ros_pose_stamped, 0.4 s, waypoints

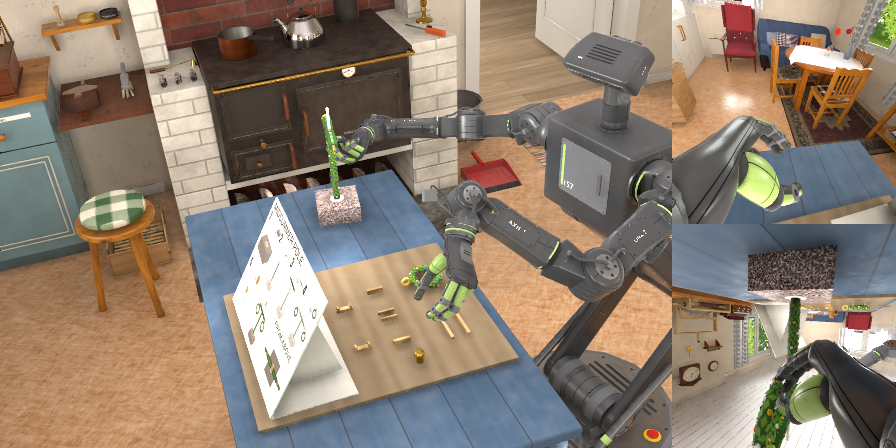R 478 -600 186, 79 13 59, 30 77 -56, 6, tips 15 35 124, 23 56 125, 6 55 125, -10 43 56, -22 41 51. L 679 204 251, 68 -8 -73, -11 -99 1, 46, tips 15 -16 125, 24 -78 126, 6 -78 125, -10 -40 66, -21 -39 59. Base. Camera 1279 1166 1199, -34 -76 -55, -88 46 -9
right_pose: {position: {x: 0.4779, y: -0.5998, z: 0.1859}, orientation: {x: -0.202, y: 0.403, z: -0.270, w: 0.851}}
right_gripper: {position: 0.0063}
right_thumb: {thumb_x: 0.0150, thumb_y: 0.0346, thumb_z: 0.1238}
right_index: {index_x: 0.0235, index_y: 0.0565, index_z: 0.1254}
right_middle: {middle_x: 0.0055, middle_y: 0.0555, middle_z: 0.1248}
right_ring: {ring_x: -0.0104, ring_y: 0.0426, ring_z: 0.0559}
right_little: {little_x: -0.0219, little_y: 0.0415, little_z: 0.0511}
left_pose: {position: {x: 0.6792, y: 0.2041, z: 0.2510}, orientation: {x: 0.929, y: -0.047, z: 0.365, w: 0.026}}
left_gripper: {position: 0.0462}
left_thumb: {thumb_x: 0.0151, thumb_y: -0.0163, thumb_z: 0.1245}
left_index: {index_x: 0.0239, index_y: -0.0775, index_z: 0.1256}
left_middle: {middle_x: 0.0062, middle_y: -0.0775, middle_z: 0.1254}
left_ring: {ring_x: -0.0098, ring_y: -0.0402, ring_z: 0.0658}
left_little: {little_x: -0.0215, little_y: -0.0393, little_z: 0.0593}
base: {forward: 0.0000, left: 0.0000, turn_left: 0.000}

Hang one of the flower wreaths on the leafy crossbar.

right_pose: {position: {x: 0.4783, y: -0.5993, z: 0.1886}, orientation: {x: -0.219, y: 0.379, z: -0.252, w: 0.863}}
right_gripper: {position: 0.0000}
right_thumb: {thumb_x: 0.0170, thumb_y: 0.0428, thumb_z: 0.1216}
right_index: {index_x: 0.0229, index_y: 0.0508, index_z: 0.1236}
right_middle: {middle_x: 0.0055, middle_y: 0.0531, middle_z: 0.1237}
right_ring: {ring_x: -0.0106, ring_y: 0.0428, ring_z: 0.0556}
right_little: {little_x: -0.0212, little_y: 0.0407, little_z: 0.0518}
left_pose: {position: {x: 0.6791, y: 0.2041, z: 0.2511}, orientation: {x: 0.929, y: -0.047, z: 0.365, w: 0.026}}
left_gripper: {position: 0.0463}
left_thumb: {thumb_x: 0.0152, thumb_y: -0.0162, thumb_z: 0.1245}
left_ring: {ring_x: -0.0098, ring_y: -0.0403, ring_z: 0.0659}
left_little: {little_x: -0.0213, little_y: -0.0395, little_z: 0.0591}
base: {forward: -0.0002, left: -0.0002, turn_left: 0.000}
